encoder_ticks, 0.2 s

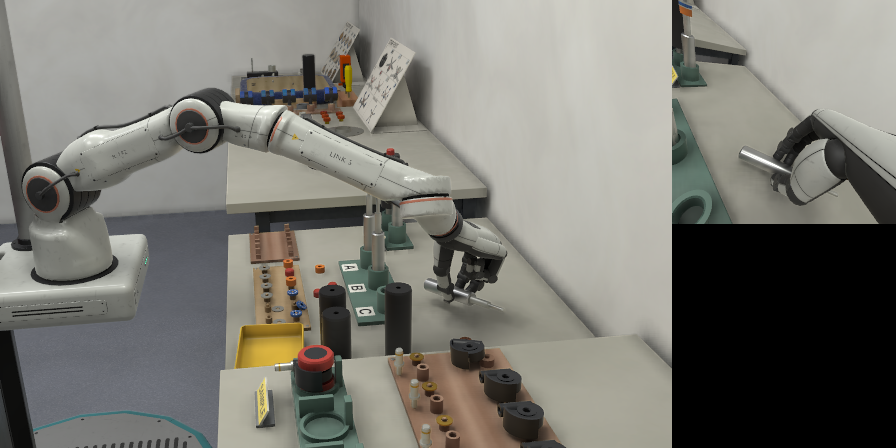R joints 25 60 52 -115 -69 126, 814 -179 56, -2 19 -98, 87 48 7, 20, tips 21 44 176, 34 85 179, 8 86 177, -14 58 81, -31 58 73. Torso joints 397. Base. Camera 425 -1483 701, 11 93 -35, 99 -13 -3
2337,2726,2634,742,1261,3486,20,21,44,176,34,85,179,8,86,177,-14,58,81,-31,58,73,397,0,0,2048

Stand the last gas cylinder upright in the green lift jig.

2336,2624,2776,743,1349,3337,6,24,68,168,32,72,174,8,74,173,-14,59,80,-30,59,72,397,0,0,2048
